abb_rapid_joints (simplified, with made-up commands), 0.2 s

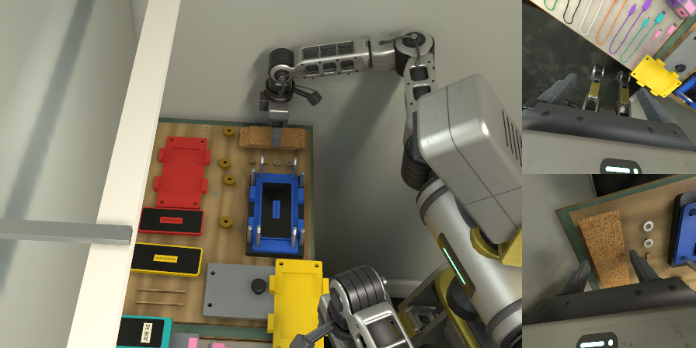R joints 84 115 -97 96 -89 77 1, 200 -611 872, 0 0 -100, 35 94 0, 71. L joints 109 30 -81 111 -68 100 -95, 346 75 1076, 0 0 -100, 0 -100 0, 110. Torso joints 380. Base. Camera 655 486 2103, -23 -60 -76, -95 31 4
T_ROB_R: MoveAbsJ [83.5,115.2,-96.7,96.4,-88.6,77.2,1.4], v10, fine, tool0;
T_ROB_R: g_MoveTo 71.4;
T_ROB_L: MoveAbsJ [109.2,29.9,-81.2,111.2,-67.5,100.5,-95.4], v10, fine, tool0;
T_ROB_L: g_MoveTo 110.0;
Set_torso [380.0];
Set_base [0.0,0.0,0.0];

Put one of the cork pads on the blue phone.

T_ROB_R: MoveAbsJ [83.1,115.0,-98.4,96.3,-88.6,75.3,1.3], v60, fine, tool0;
